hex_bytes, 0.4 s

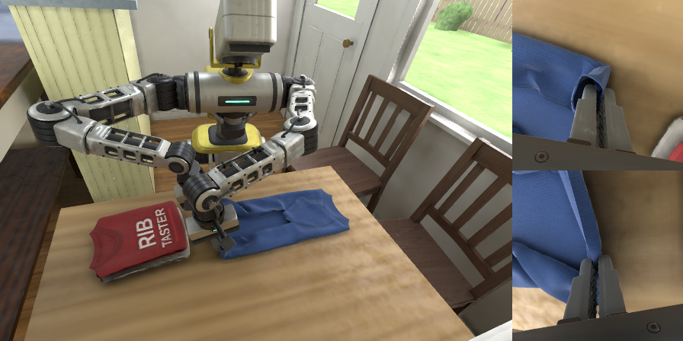R -80 584 508, 31 95 7, -89 31 -32, 5. L -39 584 396, 17 98 9, -93 19 -32, 5. Base. Camera 1395, 6 64 77, 100 -9 0

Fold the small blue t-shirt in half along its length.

80281782E69A801810EE180981E83D72B7FF808F01800800800
